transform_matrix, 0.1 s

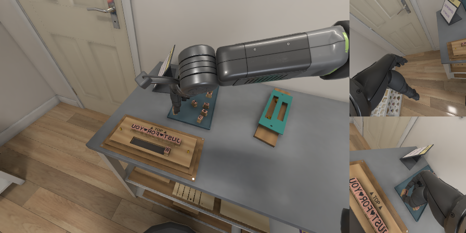R 517 -100 78, 0 1 -100, 100 -5 0, 6, tips 15 31 124, 16 61 125, 7 44 68, -10 40 60, -21 40 55. L 385 333 276, 0 0 -100, -100 0 0, 96, tips 15 12 123, 21 -106 124, 4 -106 125, -13 -107 122, -28 -104 102. Base. Head -12 35. Camera 198 -17 405, 64 -17 -75, -20 -98 5
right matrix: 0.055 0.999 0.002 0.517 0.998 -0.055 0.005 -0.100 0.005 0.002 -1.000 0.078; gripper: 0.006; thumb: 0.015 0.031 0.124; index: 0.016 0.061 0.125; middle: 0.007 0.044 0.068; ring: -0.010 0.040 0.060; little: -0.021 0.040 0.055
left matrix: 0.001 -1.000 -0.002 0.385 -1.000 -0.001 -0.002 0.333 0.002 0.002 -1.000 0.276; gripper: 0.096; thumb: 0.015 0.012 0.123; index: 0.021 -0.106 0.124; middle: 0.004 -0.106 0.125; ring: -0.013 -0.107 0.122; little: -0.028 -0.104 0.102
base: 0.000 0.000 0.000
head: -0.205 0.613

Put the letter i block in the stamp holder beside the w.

right matrix: 0.250 0.968 0.002 0.468 0.968 -0.250 0.004 -0.073 0.004 0.001 -1.000 0.088; gripper: 0.000; thumb: 0.016 0.043 0.120; index: 0.017 0.049 0.121; middle: 0.007 0.044 0.065; ring: -0.010 0.041 0.057; little: -0.021 0.040 0.054
left matrix: 0.001 -1.000 -0.002 0.385 -1.000 -0.001 -0.003 0.334 0.003 0.002 -1.000 0.276
head: -0.202 0.611
